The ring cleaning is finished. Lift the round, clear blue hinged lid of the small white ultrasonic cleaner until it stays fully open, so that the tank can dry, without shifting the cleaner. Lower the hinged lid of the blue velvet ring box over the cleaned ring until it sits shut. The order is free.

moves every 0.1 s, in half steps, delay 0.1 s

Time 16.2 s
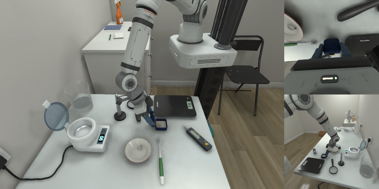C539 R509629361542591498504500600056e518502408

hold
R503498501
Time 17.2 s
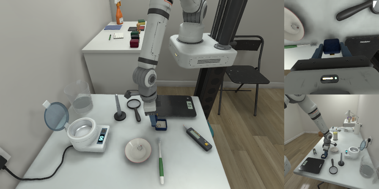C539 R511629361513599500504500600056e528493406

R511500501500500538500
R511500501502500537500
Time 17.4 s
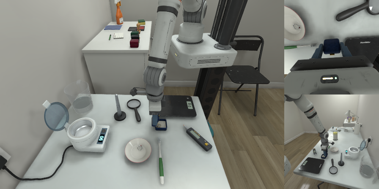C539 R512629361499600500504500600056e533490405

R511500501503500539500
R513502500503500539500
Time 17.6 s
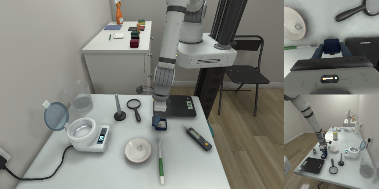C539 R513629361486599501504500600056e538489403

R512504498501500540500
R508504499501500540500
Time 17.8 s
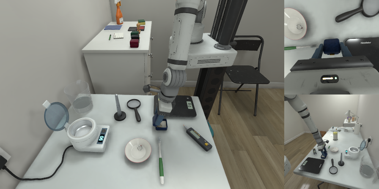C539 R515629361473596501504500600056e543489401

R508504499501500540500
R508506499503500539500
